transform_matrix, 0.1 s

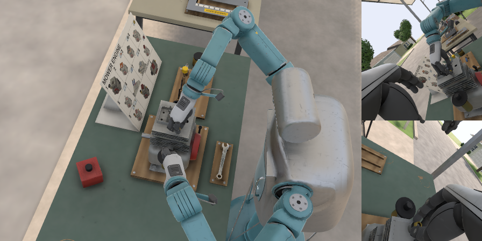R 480 -27 1018, 1 -1 -100, 55 84 0, 5, tips 15 37 124, 21 57 125, 4 56 125. L 478 211 1128, 13 -32 -94, -35 87 -34, 82, tips 15 2 125, 21 -96 126, 4 -96 125. Base. Camera 459 779 2169, 1 -59 -81, -99 -14 9
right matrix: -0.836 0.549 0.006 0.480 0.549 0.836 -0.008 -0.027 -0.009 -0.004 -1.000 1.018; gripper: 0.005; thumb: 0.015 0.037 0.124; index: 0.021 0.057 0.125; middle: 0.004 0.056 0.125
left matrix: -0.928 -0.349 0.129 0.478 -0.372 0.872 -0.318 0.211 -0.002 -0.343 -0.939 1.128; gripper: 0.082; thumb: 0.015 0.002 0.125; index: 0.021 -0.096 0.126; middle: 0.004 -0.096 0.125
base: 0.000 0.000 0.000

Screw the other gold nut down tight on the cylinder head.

right matrix: -0.541 0.841 0.001 0.481 0.841 0.541 -0.005 -0.025 -0.005 -0.002 -1.000 1.019; gripper: 0.000; thumb: 0.016 0.047 0.121; index: 0.020 0.052 0.123; middle: 0.004 0.053 0.123
left matrix: -0.928 -0.349 0.128 0.479 -0.372 0.872 -0.317 0.211 -0.001 -0.342 -0.940 1.127
